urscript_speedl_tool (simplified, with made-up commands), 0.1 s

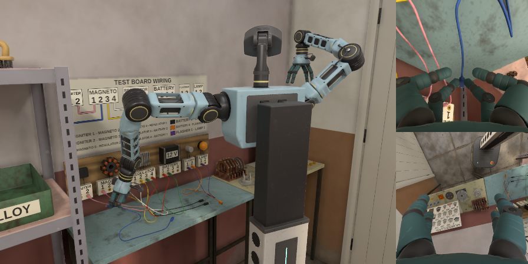R 540 67 1530, 0 100 0, -93 0 -38, 112, tips 19 -66 131, 19 66 131, -19 66 131, -19 -66 131. L -364 585 1151, -35 94 3, -7 0 -100, 29, tips 19 23 109, 19 -23 109, -19 -11 133, -19 11 133. Base. Camera 692, 0 22 98, 100 1 0

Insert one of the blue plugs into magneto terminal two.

right: speedl(in_tool([0.000, 0.000, 0.000, 0.00, 0.00, 0.00]), a=5)
right: rq_move(0)
right: set_thumb([0.000, 0.000, 0.000])
right: set_index([0.000, 0.000, 0.000])
right: set_middle([0.000, 0.000, 0.000])
right: set_ring([0.000, 0.000, 0.000])
left: speedl(in_tool([-0.050, -0.063, -0.030, 0.42, -0.01, 1.00]), a=5)
left: rq_move(187)
left: set_thumb([0.000, 0.000, 0.000])
left: set_index([0.000, 0.000, 0.000])
left: set_middle([0.000, 0.000, 0.000])
left: set_ring([0.000, 0.000, 0.000])
set_base([0.000, 0.000, 0.00])
